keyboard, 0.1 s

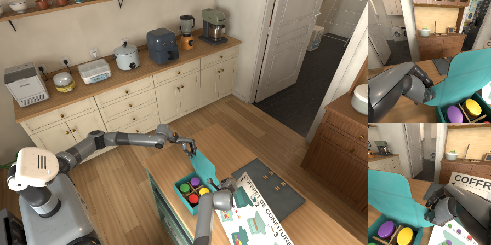R 133 973 611, -32 82 48, 83 0 55, 7, tips 17 38 124, 25 67 125, 6 55 125, -14 61 121. L -1 972 813, 32 82 -48, -82 -1 -57, 1, tips 16 -35 124, 24 -52 125, 6 -54 124, -13 -52 122. Base. Camera 1162, -3 66 75, 100 5 0

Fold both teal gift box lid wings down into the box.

R> a2 s1 e4 x7 thumb 0 5 -2 index 0 -4 -1 middle 0 -4 -1 L> a1 q1 x1 thumb 1 -8 -4 index -1 4 -2 middle 0 2 -1 ring -1 1 -1
